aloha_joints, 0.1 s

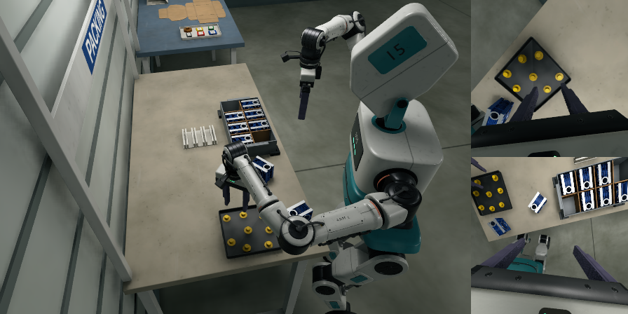R joints 149 41 -110 108 -43 97 -117, 330 -172 329, 0 0 -100, 0 -100 0, 128. L joints 85 31 -75 84 85 -102 -53, 524 167 112, 0 0 -100, 97 -25 0, 60. Torso joints 321. Base. Camera 386 857 1038, 14 -70 -70, -98 -18 -1
[1.492, 0.541, -1.307, 1.459, 1.475, -1.783, -0.929, 0.47, 2.605, 0.708, -1.921, 1.888, -0.743, 1.700, -2.049, 1.00, 0.321, 0.000, 0.000, 0.000]

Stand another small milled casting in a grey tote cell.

[1.493, 0.540, -1.308, 1.458, 1.475, -1.785, -0.928, 0.47, 2.607, 0.711, -1.920, 1.891, -0.744, 1.699, -2.048, 1.00, 0.321, 0.004, 0.000, 0.122]
